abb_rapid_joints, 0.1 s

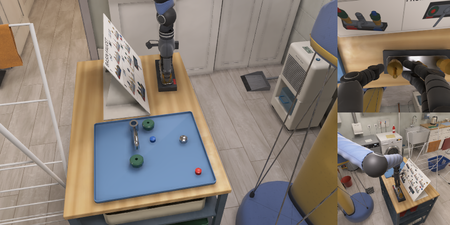R joints 94 75 -124 116 -62 -12 -124, 532 -526 81, 0 0 -100, -31 -95 0, 45, tips 0 -35 177, 15 33 178, -15 33 178. Torso joints 913. Camera 881 475 837, -24 -68 -69, -94 34 0
MoveAbsJ [93.6,74.6,-124.2,115.7,-61.7,-12.2,-123.9], vmax, fine, tool0;
g_MoveTo 45.2;
Set_thumb [0.0,-34.7,176.6];
Set_index [15.2,33.2,178.3];
Set_middle [-15.2,33.0,178.3];
Set_torso [912.7];

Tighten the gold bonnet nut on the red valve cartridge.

MoveAbsJ [93.5,74.7,-124.1,115.8,-61.8,-12.3,-147.0], vmax, fine, tool0;
g_MoveTo 45.7;
Set_thumb [0.0,-34.2,176.6];
Set_index [15.2,33.3,178.2];
Set_middle [-15.2,33.4,178.2];
